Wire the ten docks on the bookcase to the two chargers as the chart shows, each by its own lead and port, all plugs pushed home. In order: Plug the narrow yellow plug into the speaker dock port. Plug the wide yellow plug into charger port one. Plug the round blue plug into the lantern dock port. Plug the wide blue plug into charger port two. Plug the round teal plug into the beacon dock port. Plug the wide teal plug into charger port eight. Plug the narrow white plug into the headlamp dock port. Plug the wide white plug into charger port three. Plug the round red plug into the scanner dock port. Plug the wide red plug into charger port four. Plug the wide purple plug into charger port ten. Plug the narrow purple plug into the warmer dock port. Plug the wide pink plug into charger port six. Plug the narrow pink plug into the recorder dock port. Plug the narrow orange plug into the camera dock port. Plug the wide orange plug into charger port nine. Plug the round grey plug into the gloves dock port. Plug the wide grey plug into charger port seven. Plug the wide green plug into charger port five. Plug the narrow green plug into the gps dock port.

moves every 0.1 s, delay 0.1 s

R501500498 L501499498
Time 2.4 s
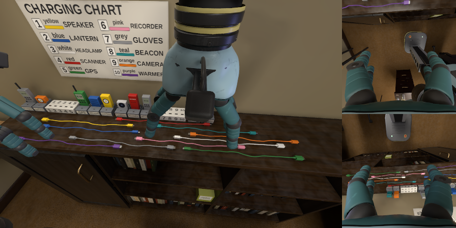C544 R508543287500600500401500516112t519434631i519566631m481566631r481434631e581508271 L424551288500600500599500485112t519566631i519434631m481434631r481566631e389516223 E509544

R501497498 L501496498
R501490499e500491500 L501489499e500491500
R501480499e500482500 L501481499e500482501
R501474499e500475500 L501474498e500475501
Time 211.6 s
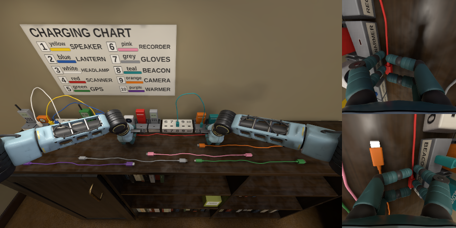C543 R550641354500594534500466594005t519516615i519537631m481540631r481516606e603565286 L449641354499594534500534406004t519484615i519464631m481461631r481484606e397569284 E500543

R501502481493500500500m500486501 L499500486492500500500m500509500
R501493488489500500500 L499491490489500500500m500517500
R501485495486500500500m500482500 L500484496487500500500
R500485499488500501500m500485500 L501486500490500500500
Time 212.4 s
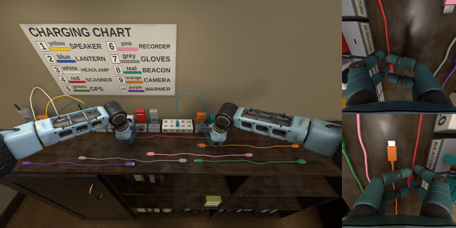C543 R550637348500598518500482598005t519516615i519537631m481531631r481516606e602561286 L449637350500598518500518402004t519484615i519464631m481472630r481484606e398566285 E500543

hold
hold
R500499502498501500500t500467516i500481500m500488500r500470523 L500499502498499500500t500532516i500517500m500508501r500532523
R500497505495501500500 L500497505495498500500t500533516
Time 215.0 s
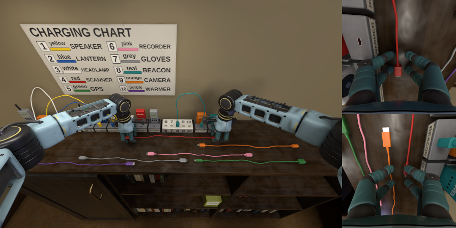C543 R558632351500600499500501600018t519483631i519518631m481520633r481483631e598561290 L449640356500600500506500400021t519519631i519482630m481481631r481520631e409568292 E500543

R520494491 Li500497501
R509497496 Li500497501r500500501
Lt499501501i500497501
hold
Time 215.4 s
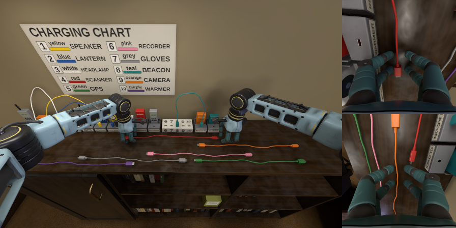C543 R565629349499600498497502600018t519483631i519518631m481518631r481483631e604558285 L448640356500600500506500400022t519519631i519481631m481480631r481520631e409568292 E500543

Li500497501
Rt500507500i500509500m500509500r500508500
Rt500521494i500512501m500511501r500516494
Rt500524488i500512501m500511500r500516494 Lt501500500
Rt500524486i500512500m500512500r500515493
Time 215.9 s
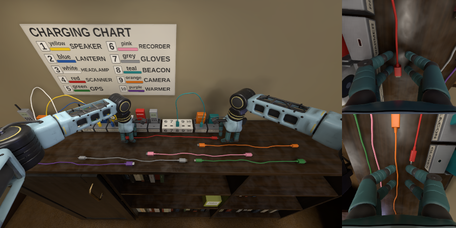C543 R565629349499600498497502600017t519491630i519524631m481523632r481489630e604558286 L449640356500600500506500400023t518519631i519481631m481480631r481520631e409568292 E500543

Rt500515489i500510499m500511499r500514491
Rt500509494r500513491 Lt500501499
hold
Rr500507493
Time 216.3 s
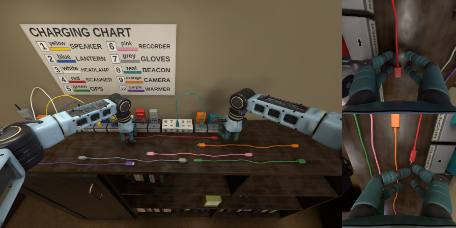C543 R565629349499600498497502600005t519515616i519536631m481536631r481506621e604558286 L449640356500600500506500400023t519519631i519481631m481480631r481520631e409568292 E500543

Rr500504494 Li500497500
Rr500503494 Lt500499500r500500499
Rr500503494
Rr500503494
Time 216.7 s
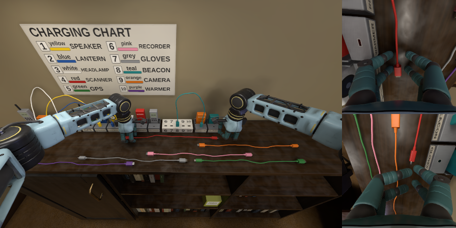C543 R565629349499600498497502600005t519516615i519537631m481537631r481513613e604558286 L449640356500600500506500400023t519520630i519481631m481480631r481520631e409568292 E500543

Rr500502494
hold
R499500500501500500500 Lr500500501
R492503500506500500500
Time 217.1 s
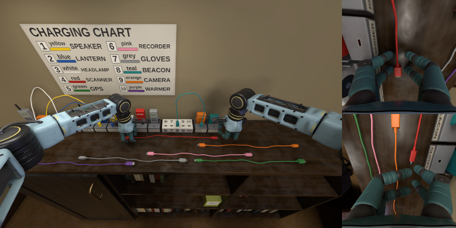C543 R565629349499600498497502600005t519516615i519537631m481537631r481516607e604558286 L449640356500600501505501400022t519519631i519481631m481480631r481519630e409568292 E500543

R483507501512501499500
R472511501520502499500 Li500496501
R465514501524502500500
R468519502523501501500
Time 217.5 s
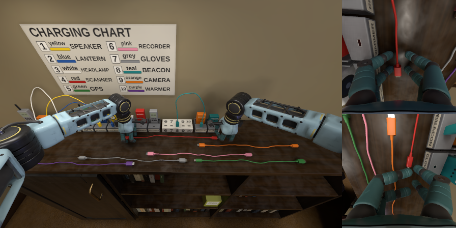C543 R559632350501599511498489599005t519516615i519537631m481537631r481516606e605559285 L449640356500600500506500400022t519519631i519481631m481480631r481519631e409568292 E500543

R475523503517501501500
R486524503 Li500497501r500501500
R494521500
R498513493498500501500e497502502
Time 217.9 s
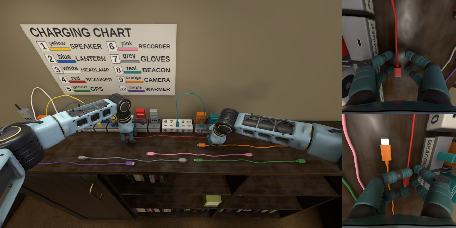C543 R550639351501595533500467595005t519516615i519537631m481537631r481516606e604563285 L449640356500600500505500400023t519519631i519480631m481480631r481519631e409568292 E500543

R500502487494500500500
R501490491489500500500
R500481498486500500500
R499484502
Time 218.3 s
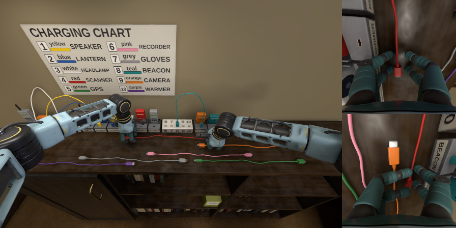C543 R550641348500596527500473596005t519516615i519537631m481538631r481516606e603563285 L449640356500600501505501400023t519519631i519480631m481480631r481519631e409568292 E500543

R499491501495500500500
R500497500498500500500
Lr500501501
hold
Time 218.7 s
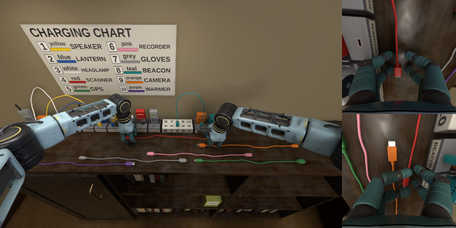C543 R550637349500598518500482598005t519516615i519537631m481538631r481516606e602562287 L449640356500600501505501400023t519519631i519480631m481480631r481519631e409568292 E500543

Rt500484510i500494500m500494500r500479520
R499499502498500500500t500466516i500488500m500488500r500467525
R499497505495501500500i500488500m500488500r500469522
R499495510492502500500i500488500m500488500
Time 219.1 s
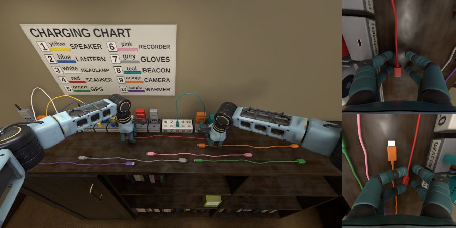C543 R550637349500599517500483599014t519502624i519533631m481533631r481502620e601562287 L449640356500600500505500400023t519519631i519480631m481480631r481519631e409568292 E500543

R499495512490503500500i500492500m500491500r500492503
R499498512490503500500t500503500i500495499m500495499r500505499 Li500498500
R499501510491503500500t500500501i500496500m500496500r500499500 Lr500502500
R499504507t500501500r500501500
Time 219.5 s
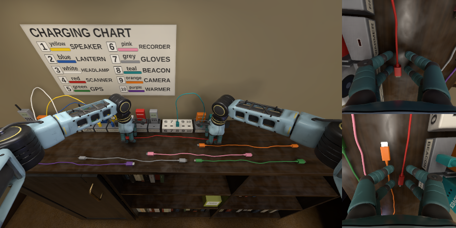C543 R550636353500600505503495600022t519483631i519522631m481522631r481484630e595562291 L449640356500600500505500400023t519519631i519480631m481480631r481519631e409568292 E500543

R500506503t500498500i500497500m500497500r500496501
R500507500500500500500i500498500
R500507499m500498500
R500506499 Li500496501
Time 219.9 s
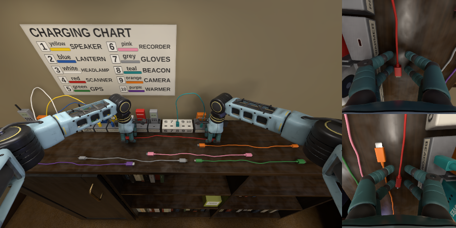C543 R550638354500600500505500600019t519483631i519519631m481519631r481484631e592564293 L449640356500600501505501400022t519519631i519481631m481480631r481520631e409568292 E500543

R500505499
hold
Lr500501501
hold
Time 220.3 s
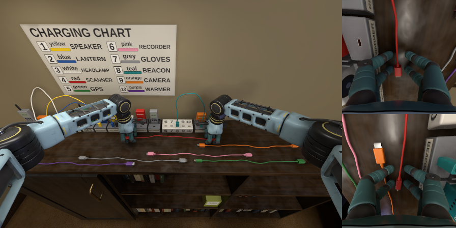C543 R549640354500600500504500600019t519483631i519518631m481518631r481483631e591564293 L449640356500600501505501400023t519519631i519480631m481480631r481519631e409568292 E500543

Rt499499501
hold
Rt500504501i500496501m500496501r500504501 Lt500496500i500504500m500505500r500496500
Rm500496500r500504500 Lt500496501i500505500r500495500
Rt500505500i500496500m500495500r500505500 Li500506500m500505500
Rt500506500i500495500m500494500r500506500 Lt500496500i500506500m500505500r500495500
Rt500506500i500494500 Lt500495500i500506500m500505500r500495500
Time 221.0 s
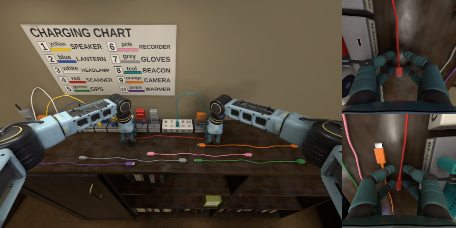C543 R549640354500600500504500600013t519486632i519515631m481514631r481486631e591564294 L449640356500600500506500400015t519516631i519484631m481484631r481517631e409568293 E500543

Rt500506500m500500499r500500499 L500501500500500500500t500494500i500506500m500500499r500499500
Rt500506499i500495500m500501499r500500499 Lt500495500i500506500m500499500
Rt500506499i500494499 Lt500495500i500506500
Rt500506500i500494500 Lt500495500i500506500
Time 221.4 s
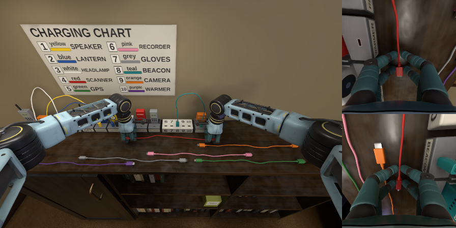C543 R549640355500600500504500600001t519493631i519510631m481514631r481486631e591564294 L449640356500600500506500400003t519510631i519491631m481485631r481517632e410568293 E500543

Lt500495500i500506500
Rt500506499i500493499 Lt500494499i500507499
Rt500508496i500489495m500492497r500508497 Lt500493499
Rt500519489i500473484m500475488r500525488 Lt500487493i500519490m500517493r500483493
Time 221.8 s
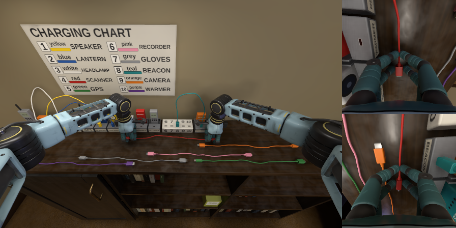C543 R549639355500600500504500600000t518495633i519509633m481515631r481486631e592564293 L449640356500600500506500400000t519507632i519493633m481484632r481516632e409568293 E500543

Rt500527481i500461470m500463476r500537476 Lt500477486i500533477m500532482r500468482
Rt500529479i500458466m500461472r500539472 Lt500470479i500543464m500542471r500458471
hold
Lm500540472r500460472
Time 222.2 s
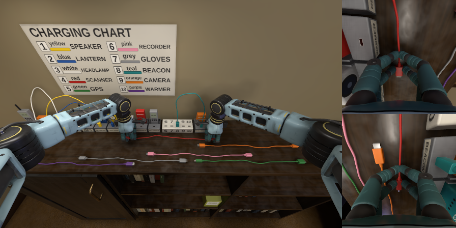C543 R549640354500600501504500600000t518497631i519507631m481512630r481489630e592564293 L449640356500600500506500400000t519505631i519494632m481487631r481514631e409568292 E500543

Rt500527481 Li500541466
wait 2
R499493498 L500493498
R499483498500500501500 L501483498500500499500
R500471498502500509500 L500470497503501492500
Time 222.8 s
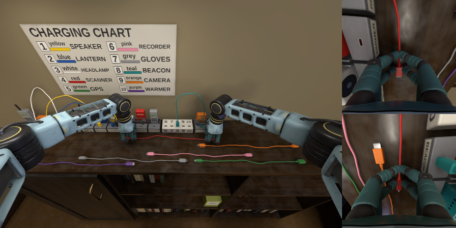C543 R549639354500600500505500600000t518498631i519507631m481512630r481489630e592564293 L449640355500600500506500400000t519505631i519495632m481487631r481513631e409568292 E500543

R503466496504500517500e527490484 L498464494507503483500e469489483
R505468495506499525500 L496467491510503476500
R506475493507499529500 L496475490512503472500
R504484493509500531500 L497482490514503471500
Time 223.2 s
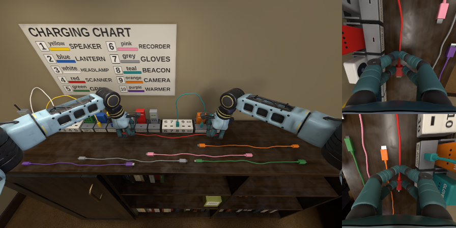C543 R549628353482598505504496600000t518498631i519507631m481512630r481489630e601561287 L449628354517598507504507400000t519505631i519495632m481487631r481513631e399564285 E500543

R503489493511501531500 L498486491516502471500
R503489493514503530500 L498487491518499472500
R504488492517506528500 L499487489520496473500
R505487491519509526500 L501487488522492475500
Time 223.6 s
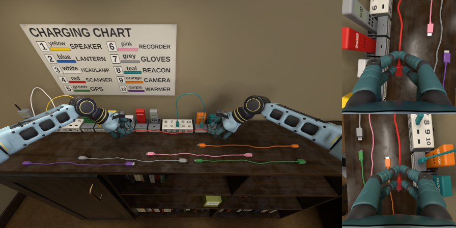C543 R550623352447583517508485599000t518498631i519507631m481512630r481489630e613565274 L449622352550583524507524403000t519505631i519495632m481487631r481513631e386567271 E500543

R504488490520512524500 L504489487523489477500
R501490490520516521500 L507492488522486479500
R499493490519520518500 L511496489520483479500
R495496491517524515500 L516498491518480479500
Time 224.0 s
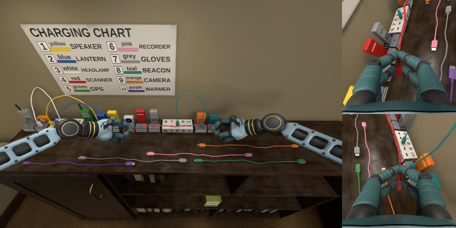C543 R550618350430557543529468590000t518498631i519507631m481512630r481490630e622567260 L451618349566556551528545415000t519504631i519495632m481487631r481513631e378568256 E500543

R492498491515526514500 L520499492515479478500
R488498492514527515500 L523499492513478478500
R485499493512527516500e496516501 L526500493511478477500
R482500494510526517500e491526508 L527501494509477477500
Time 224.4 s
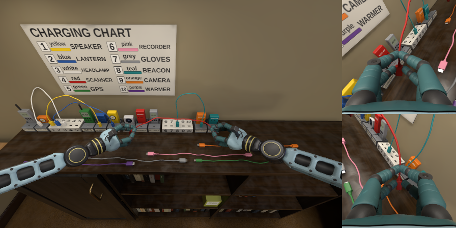C543 R548616348440533573561460569000t518498631i519507631m481512630r481490630e624567253 L458616347560526576560548436000t519504631i519495632m481487631r481513631e378571253 E500543

R481501495508526518500 L529501495507476476500
R479500496508526519500 L529501496504475477500
R478499496507526520500 L530500496502475477500
R477499497505526520500 L531500497500474478500
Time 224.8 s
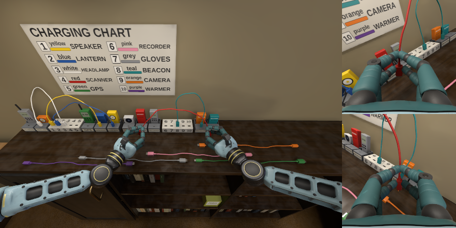C543 R542616347462513592587471540000t518498631i519507631m481512630r481490630e620577257 L467616346539503592587531462000t519504631i519495632m481487631r481513631e386585259 E500543

R478499498504525520500 L532499498497474480500
R480500498503522518500 L528499498496478483500
R484500498502517514500 L523499498496482487500
R490500498501510508500 L513500498497489492500
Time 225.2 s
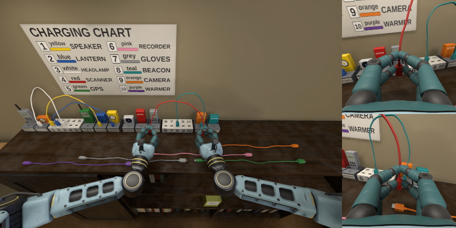C543 R535615346490502599599492510000t518498631i519507631m481512630r481490630e608593263 L478615346510499600599507490000t519504631i519495632m481487631r481513631e403601264 E500543

R495499498501505504500 L506500498
hold
hold
hold
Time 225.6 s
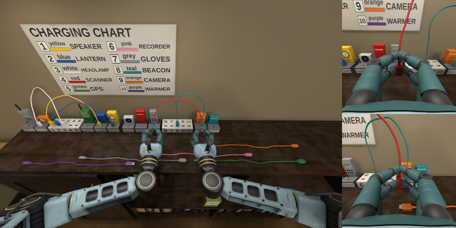C543 R532615346499501600600500501000t518498631i519507631m481512630r481490630e602598264 L481615346500501600600500500000t519504631i519495632m481487631r481513631e410606265 E500543

hold
B500504500
B500511500
B500520500
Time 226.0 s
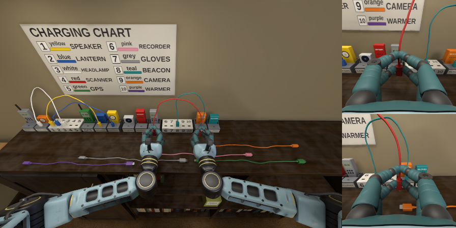C543 R532615346499501600600500501000t518498631i519507631m481512630r481490630e601598264 L481615346500501600600500500000t519504631i519495632m481487631r481513631e409606265 E500543

B499528500
B499535500
B499541501
B499547501
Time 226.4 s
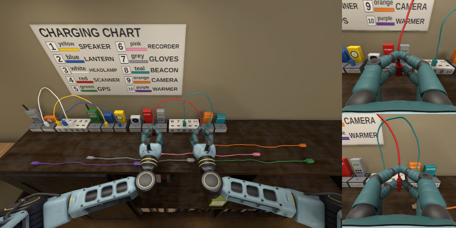C543 R531615346499501600600500501000t518498630i519507631m481512630r481490630e601598265 L480615346500501600600500500000t519504631i519495632m481487631r481513631e408605265 E500543

B499553500
B499558500
B499561501
B499564501
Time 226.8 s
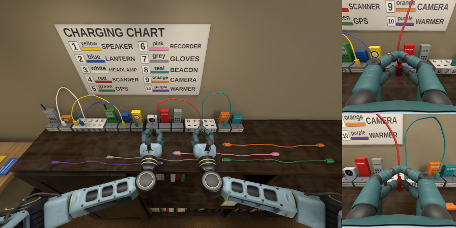C543 R532615346499501600600500501000t518498630i519507631m481512630r481490630e601598264 L480615346500501600600500500000t519504631i519495632m481487631r481513631e409606265 E500543

B499566500
B499567500
B499566501
B499565501
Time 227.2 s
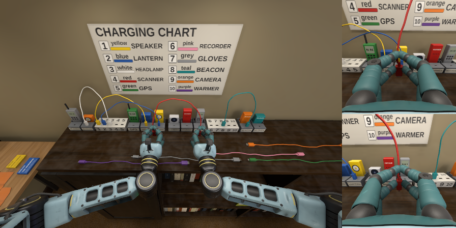C543 R532615346499501600600500501000t518498630i519507631m481512630r481490630e602598264 L481615346500501600600500500000t519504631i519495632m481487631r481513631e410606265 E500543

B499563501
B499561500
B499556500
B499551500
